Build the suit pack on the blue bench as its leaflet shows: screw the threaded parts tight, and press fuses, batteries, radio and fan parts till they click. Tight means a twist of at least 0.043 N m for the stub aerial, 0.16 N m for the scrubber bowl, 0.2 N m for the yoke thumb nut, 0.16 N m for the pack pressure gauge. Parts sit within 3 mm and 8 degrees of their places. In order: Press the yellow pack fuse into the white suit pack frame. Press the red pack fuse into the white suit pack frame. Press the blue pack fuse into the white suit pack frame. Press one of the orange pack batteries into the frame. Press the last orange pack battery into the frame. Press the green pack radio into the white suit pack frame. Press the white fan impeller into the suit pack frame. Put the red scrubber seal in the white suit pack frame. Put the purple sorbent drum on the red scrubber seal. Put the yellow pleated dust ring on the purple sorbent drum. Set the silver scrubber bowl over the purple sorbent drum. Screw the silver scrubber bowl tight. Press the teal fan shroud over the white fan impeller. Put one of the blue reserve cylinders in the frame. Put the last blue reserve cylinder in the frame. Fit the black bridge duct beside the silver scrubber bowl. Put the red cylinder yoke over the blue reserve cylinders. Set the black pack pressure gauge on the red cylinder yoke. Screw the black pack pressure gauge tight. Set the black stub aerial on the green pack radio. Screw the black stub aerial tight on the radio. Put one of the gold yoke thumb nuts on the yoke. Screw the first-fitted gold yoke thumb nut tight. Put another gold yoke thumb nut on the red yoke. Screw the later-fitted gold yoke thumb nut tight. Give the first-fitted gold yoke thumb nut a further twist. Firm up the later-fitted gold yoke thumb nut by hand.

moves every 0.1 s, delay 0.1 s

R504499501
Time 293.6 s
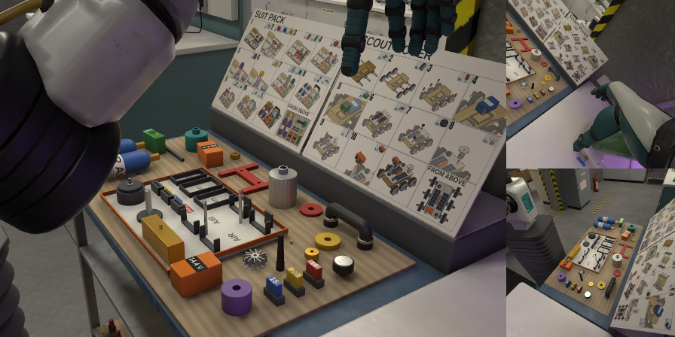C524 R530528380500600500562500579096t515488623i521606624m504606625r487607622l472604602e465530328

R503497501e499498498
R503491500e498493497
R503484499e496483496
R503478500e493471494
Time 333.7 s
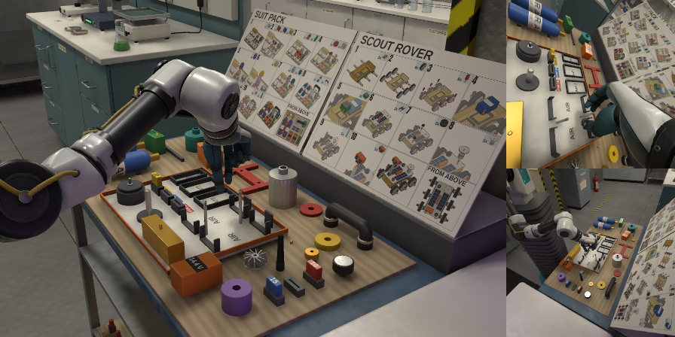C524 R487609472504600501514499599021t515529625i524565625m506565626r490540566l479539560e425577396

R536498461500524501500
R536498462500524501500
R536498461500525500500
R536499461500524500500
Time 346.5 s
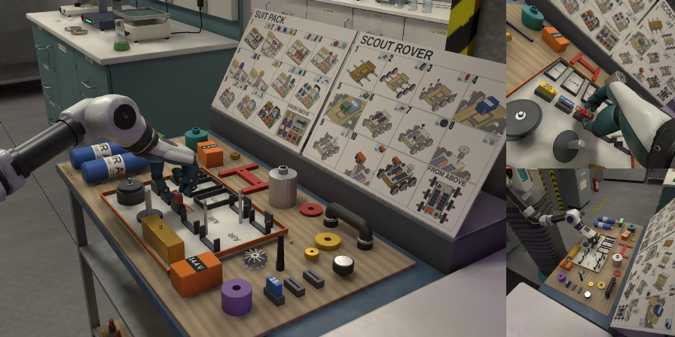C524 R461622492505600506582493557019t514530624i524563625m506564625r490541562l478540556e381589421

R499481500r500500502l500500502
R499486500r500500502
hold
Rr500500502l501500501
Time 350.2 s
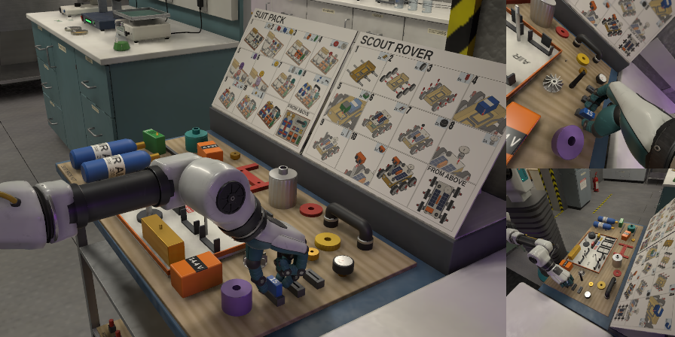C524 R507628424500600500585500553022t515528624i524566625m507565625r490540566l479539560e414569377

hold
Rt500505500i500496500m500495500
hold
Ri500496500m500495500
Rt500504500i500496500m500495500
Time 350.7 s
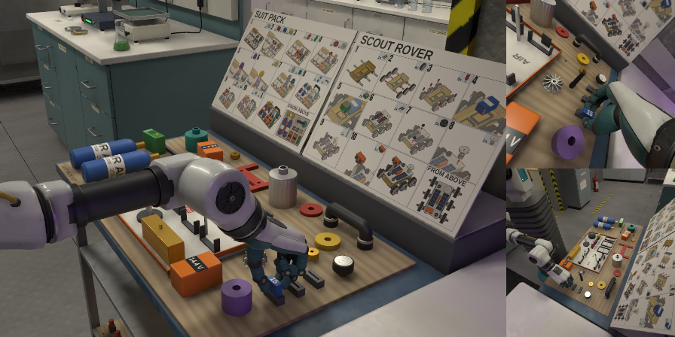C524 R507628424500600500585500553013t515533624i524562625m507561625r490540566l479539560e414569377

Ri500496500m500495500
Rt500504500i500496500m499500500
Rt500499500i500495500
Rt501505498i499498499m500496498
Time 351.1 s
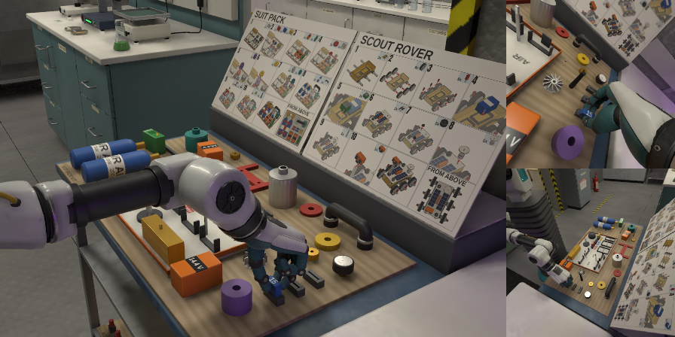C524 R507628424500600500585500553010t515534625i524559626m506559626r490540566l479539560e414569377

Rt502516494i498494497m500490496r500501498l500501498
Rt503526489i497490495m499487494r500500497l501500497
R498496501t503528488i498487495m499486494l501500497
R498493501t503526489i498487495r500500497l501501497
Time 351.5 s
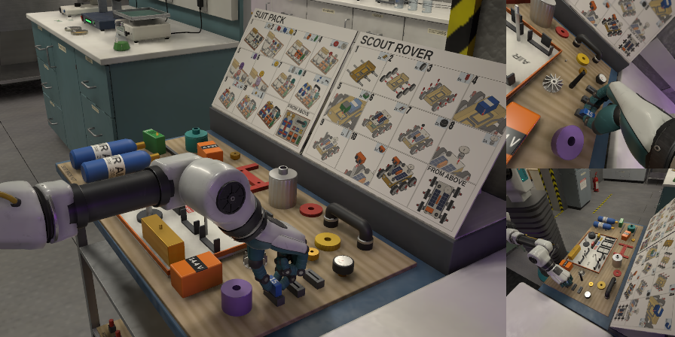C524 R507628424500600500585500553007t515536623i523558625m506558625r490540564l479539558e414569377

R498486500r500500497l501500497
R499477500m498486493l500500498
R499478500r500500497l500500498
R498488500
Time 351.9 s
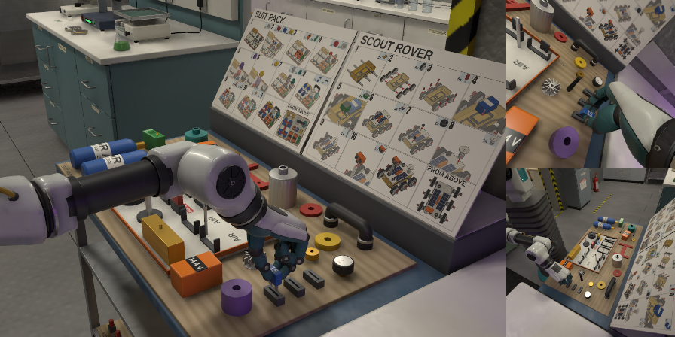C524 R507621424500600500585500553006t515536624i524558625m506557625r491540560l479539554e415567373

Rr499501497l500501498
hold
hold
R498476501r500501499l500501499
R496455505
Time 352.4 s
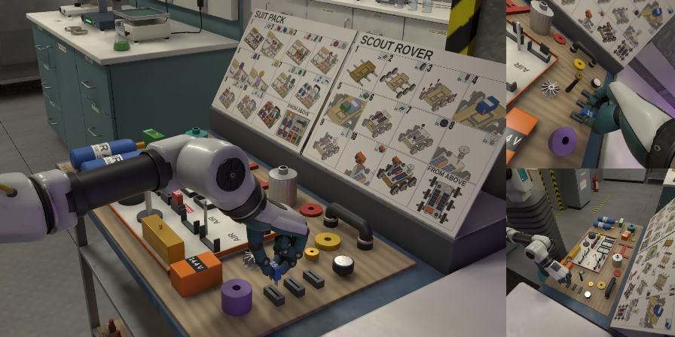C524 R507620424500600500585500553006t515536624i524558625m505557625r490541557l479540552e415567373

R487456517
R477472531r500501499l500501499
R472486541
R470494546500499500500
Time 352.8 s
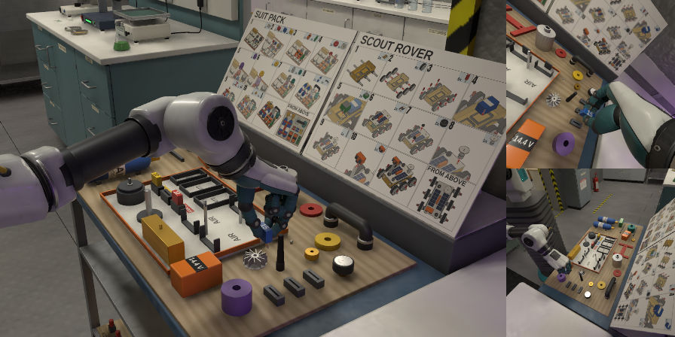C524 R501604433501600500585499553006t515536624i524558625m505557625r490542556l478542551e416566372

R469498547
R470498546499499501500
R469499546
R469499546500499500500
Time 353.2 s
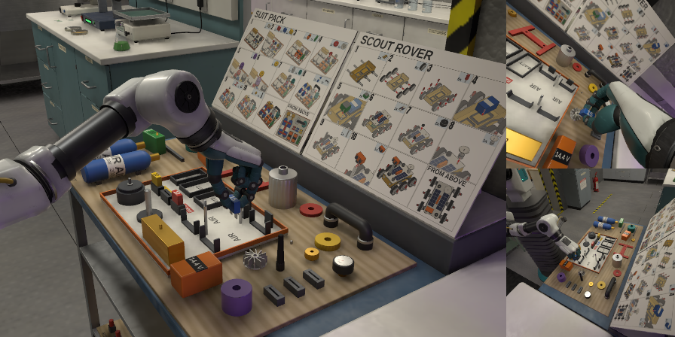C524 R490604450500600500584500554006t515536624i524558625m505557625r490542556l478542551e411575384

R468499546
R469498545
R469498546499499500500t502525489r499501500
R469498545
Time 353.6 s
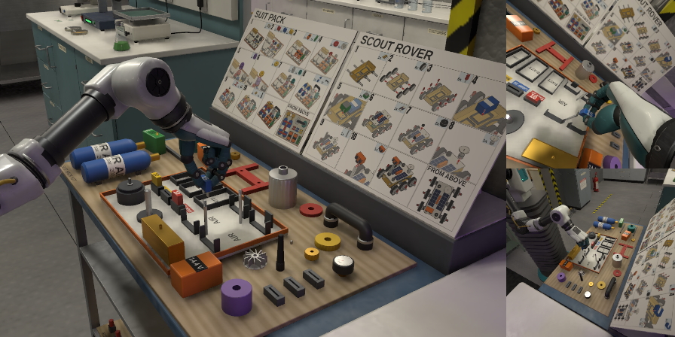C524 R475604472500600500584500555006t515536624i524558625m505557625r490542556l478542551e398584411

R469499545
R469499544500499500500
R470501543
R472504541
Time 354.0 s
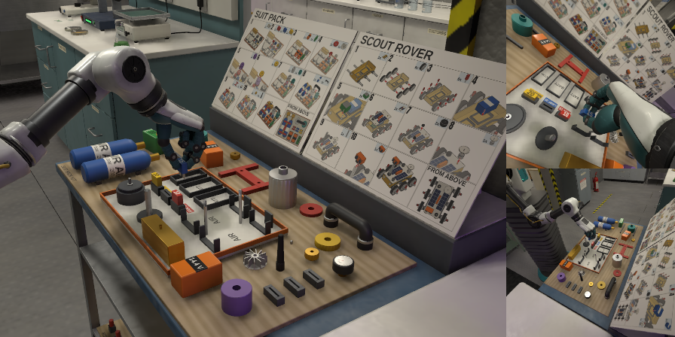C524 R464604489500600499583501556006t515536624i524558625m505557625r489543556l478542551e389584425

R479514530
R487523517
R493529506
R497527501
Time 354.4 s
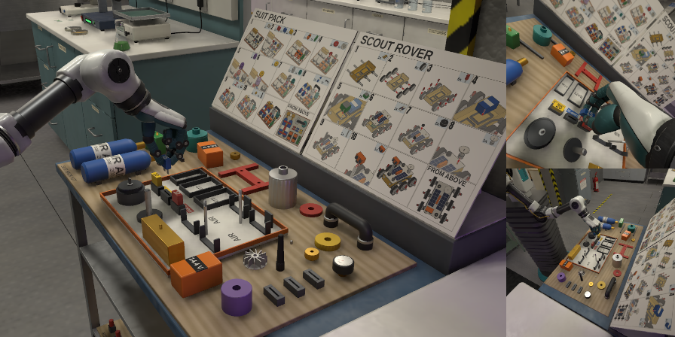C524 R455610502500600498583501556006t515536624i524558625m505557625r489543556l478542551e380583435

R499517500
R499506500500499499500
R499501500
hold
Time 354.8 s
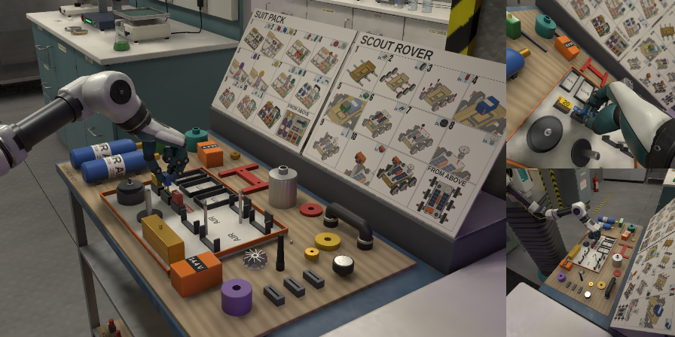C524 R454619502500600499583501556006t515536624i524558625m505557625r489543556l478542551e379584434

Rt501525489m500486492
hold
hold
R498500500503501498500
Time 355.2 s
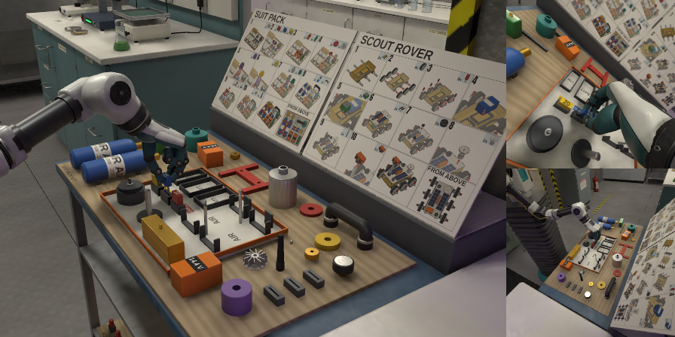C524 R455619502500600499582501557006t514536624i524558625m506557625r489543556l478542551e379584434

R497502499505501496500
R497503499504500496500
R498502500
R499504500
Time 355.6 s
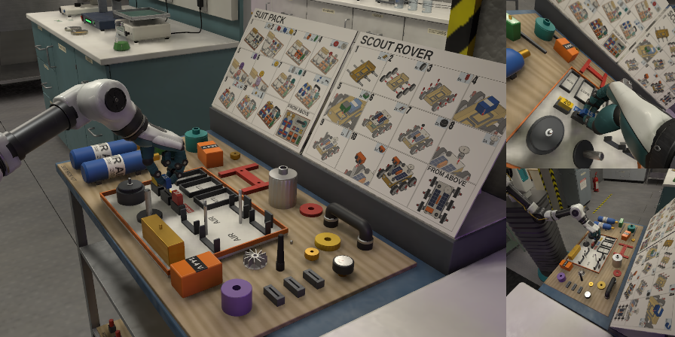C524 R454620502504600503583495556006t514536624i524558625m506557625r489543556l478542551e376586431

R499506500
R499504500
hold
hold
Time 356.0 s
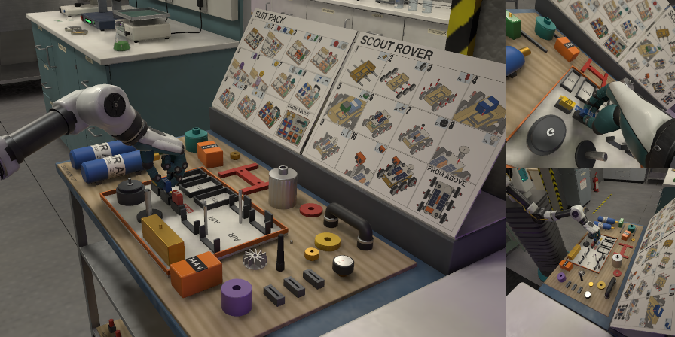C524 R454622502505600504583494556006t514536624i524558625m506557625r489543556l478542551e376587431

R499505500
R499509500
R499511500
R499512499
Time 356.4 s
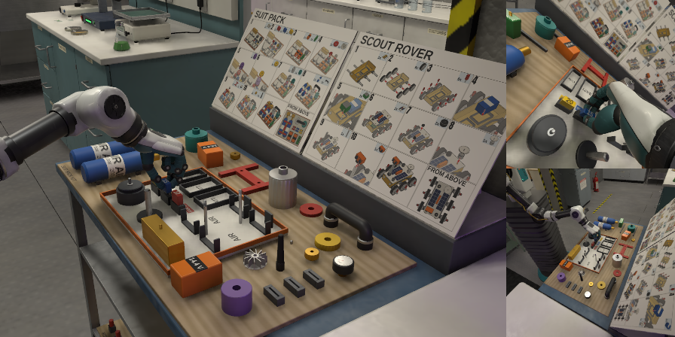C524 R454623503505600504583494556006t514536624i524557625m506557625r489543556l478542551e376587431

R499512499
hold
hold
hold
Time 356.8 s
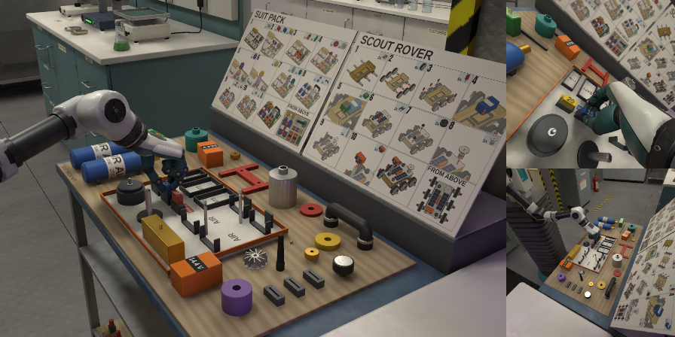C524 R454624503505600504583493556006t514536623i524558625m506557625r489543556l478542551e376587431

R498504499
R498500499
R499497500t502524490m499485492
R499494500
hold
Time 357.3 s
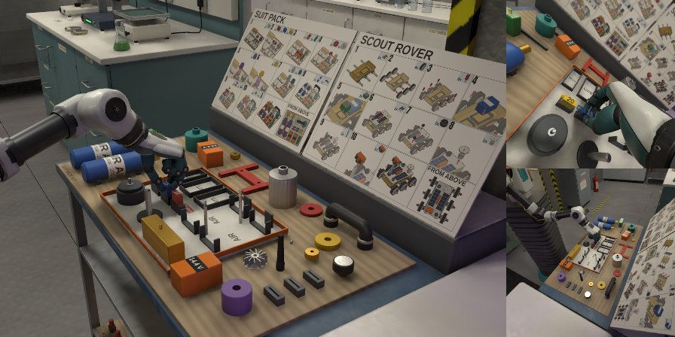C524 R454624503504600504583495556006t514536623i524558625m504557625r489543556l478542551e376587431

hold
Rt502519493i498491496m501488494
Rt500506498i499497499m501496498
R499495499t500499500i500501500m500501500
Rt500497500i501503500m499503500
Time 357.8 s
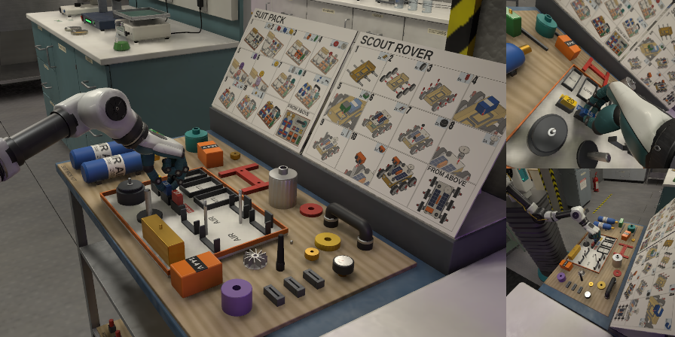C524 R454624503504600504582495556007t514536624i523558625m504558625r489543556l478542551e376587431

Rt500496500i500504500m499504500
hold
Ri500502500m501503500r500499502l500499501
Rt501498500i500502500m502502500r501497503l501498505
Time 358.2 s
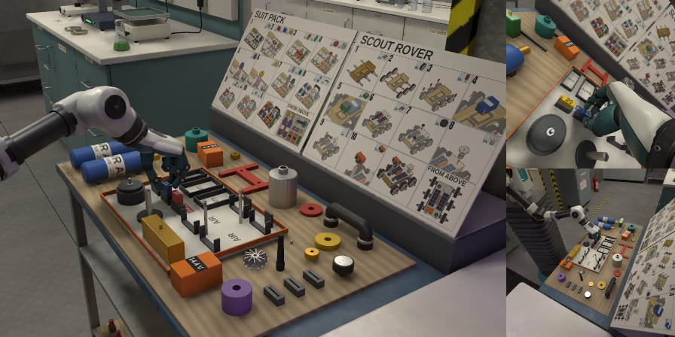C524 R454623502505600504583494556015t514531624i523562625m503562625r489543556l478542551e376587431

Rm502502500r500498506l500499503
R498495500m502501500r500499504l501498505
R498491500r500500503l501499504
R498485500r500500502
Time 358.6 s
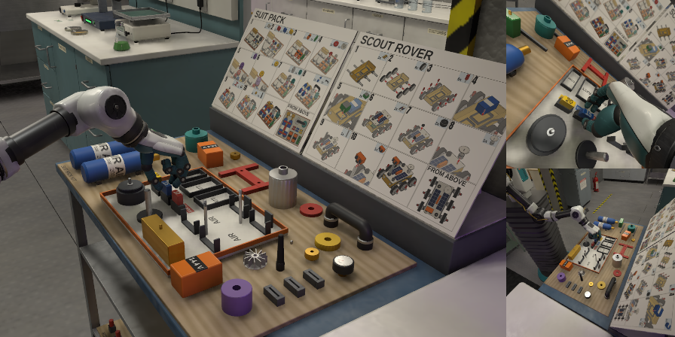C524 R454622502504600504583494556019t515530624i523564625m506564625r490540562l478540556e376587431

R499481500r500500502
R499486500r500500502l500500502
Rr500500502
Rr500500502
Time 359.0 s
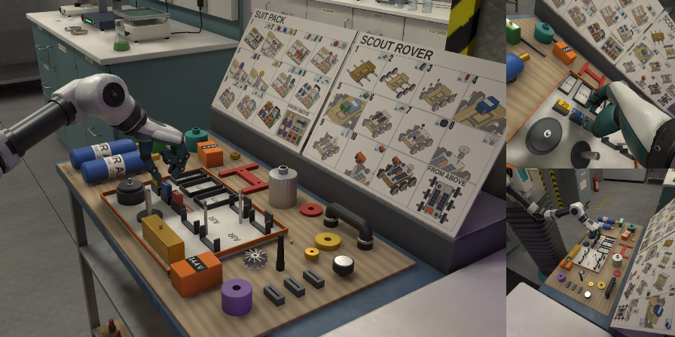C524 R454617503505600504583494556019t515530624i523564625m506564625r490540564l479539559e377586432

hold
R499495498t500493500i500507500m500507500
R502481489t500481500i500519500m500519500
R506469477499501501500t500470500i500529500m500528500
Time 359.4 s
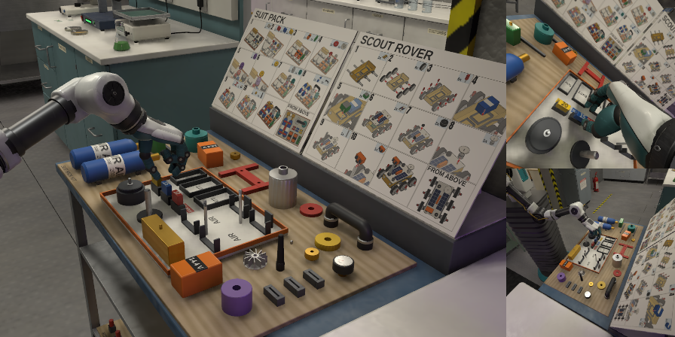C524 R454616502504600504583494556027t515526624i523568625m506568625r490540566l478539560e377586432

R510475463t500473500i500526500m500526500
R513489453
R514497448499501501500
R515498449
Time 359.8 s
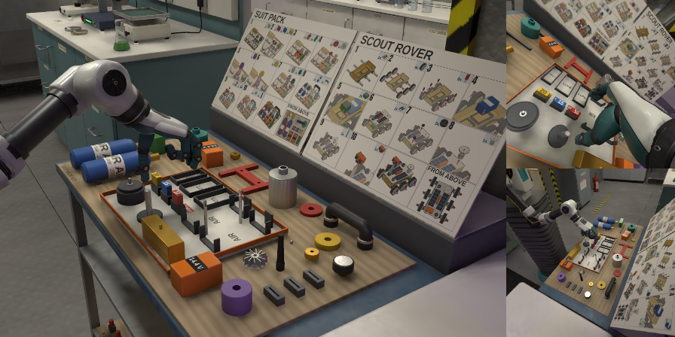C524 R460608485504600503583495555085t515497624i523597625m506597625r490540566l478539560e383588421

R515498450499501501500
R514498449
R514498449499501501500
R514499449
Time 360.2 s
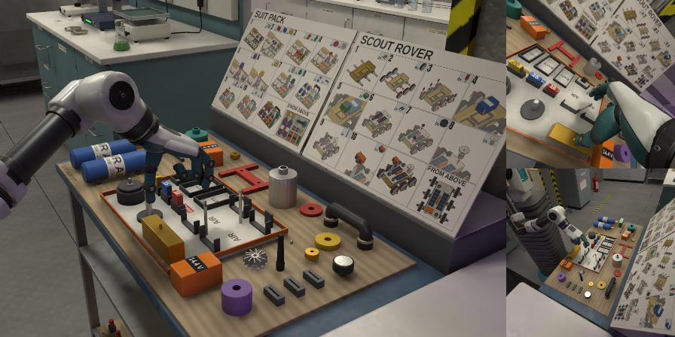C524 R467608463503600502584497554087t515495624i523598625m506598625r490540566l478539560e392588397

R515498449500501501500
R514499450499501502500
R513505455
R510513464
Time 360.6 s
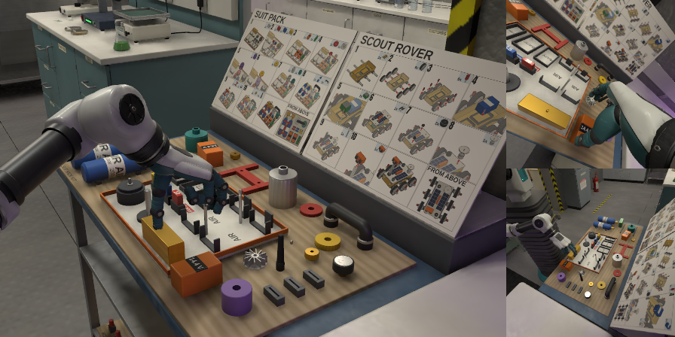C524 R473609441501600500585499553087t515495624i523598625m506598625r490540566l478539560e404575367

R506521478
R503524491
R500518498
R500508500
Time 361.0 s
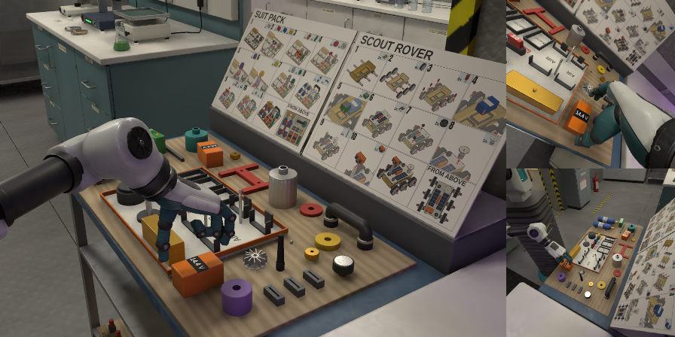C524 R476618433500600500585500553087t515495624i523598625m506598625r490540566l478539560e405567356

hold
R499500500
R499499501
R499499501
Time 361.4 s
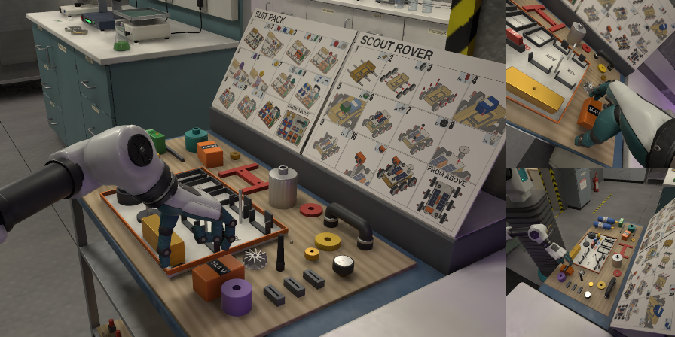C524 R476619433500600500585500553087t515495624i523598625m506598625r490540566l478539560e404569357

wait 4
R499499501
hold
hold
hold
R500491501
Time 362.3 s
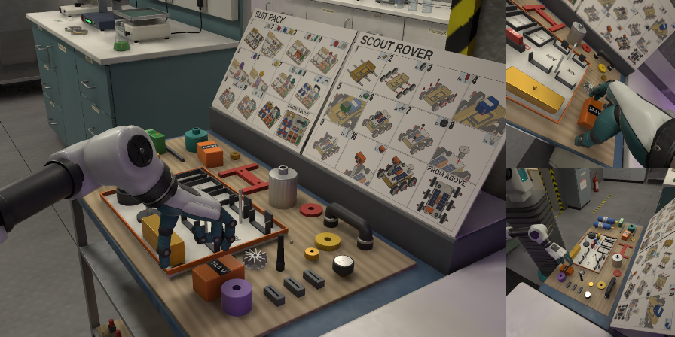C524 R476619433500600500585500553087t515495624i523598625m506598625r490540566l478539560e404569357

R499484501
R499486501
hold
hold
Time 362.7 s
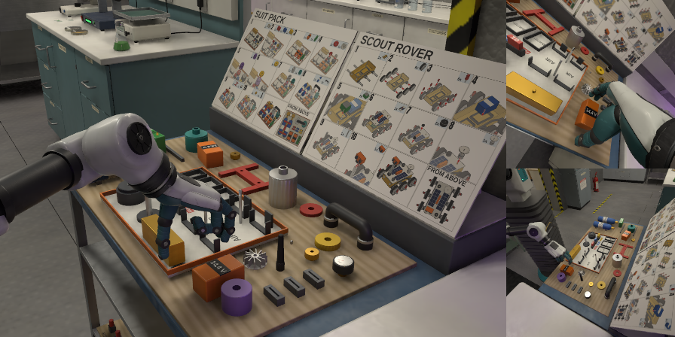C524 R476615433500600500585500553087t515495624i523598625m506598625r490540566l478539560e406566355

hold
B496499500
B488496499
B478493497
B474492497
